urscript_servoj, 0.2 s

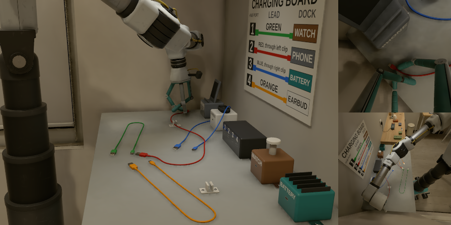R joints 55 -2 -70 52 -138 77 49, 592 135 -11, 18 1 -98, -98 -4 -18, 43, tips 0 53 154, 13 7 167, -13 8 167. Torso joints 447. Base. Camera -8 -1017 362, 40 88 -27, 91 -41 0
servoj([0.9681, -0.0294, -1.2165, 0.9107, -2.4006, 1.3353, 0.8477])
rq_move(193)
set_thumb([0.000, 0.053, 0.154])
set_index([0.013, 0.007, 0.167])
set_middle([-0.013, 0.008, 0.167])
set_torso([0.447])
set_base([0.000, 0.000, 0.0000])

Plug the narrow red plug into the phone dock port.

servoj([0.9633, -0.0369, -1.2175, 0.8909, -2.4038, 1.3209, 0.8411])
set_thumb([0.000, 0.053, 0.155])
set_index([0.013, 0.008, 0.167])
set_middle([-0.013, 0.007, 0.167])
set_base([0.000, 0.000, 0.0001])
